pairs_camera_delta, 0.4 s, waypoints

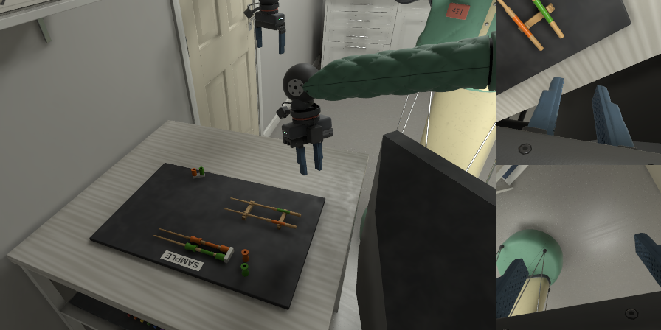R 85 -446 1242, 7 80 60, -64 -42 64, 110. L 157 6 817, 17 91 38, 92 -28 26, 31. Base. Camera 1492, -6 -80 -60

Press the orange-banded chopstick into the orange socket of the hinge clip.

R: position x=+0 y=+0 z=+0 | L: position x=-68 y=+69 z=+19 rotation rx=-6.3 ry=-17.8 rz=-17.0 | base forward=+0 left=+0 turn_left=+0.0
